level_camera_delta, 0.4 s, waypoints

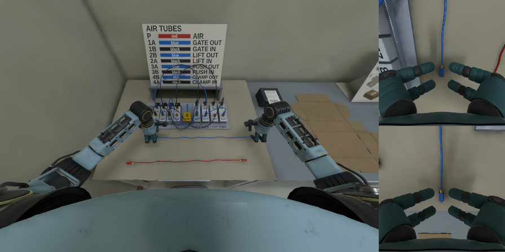R 353 637 310, 0 100 0, -1 0 100, 21, tips 19 -19 109, 19 18 109, -19 19 109, -19 -19 109. L -195 638 307, 0 100 0, 3 0 -100, 21, tips 19 19 109, 19 -19 109, -19 -19 109, -19 18 109. Base. Head 0 60. Camera 681, 0 87 50, 100 0 0

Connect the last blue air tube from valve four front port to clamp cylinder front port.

R499538499500500496493t500504498i500495497m500495497r500505497 L499537500500503504492t500496498i500506496m500506496r500494496 B499500500 E499500
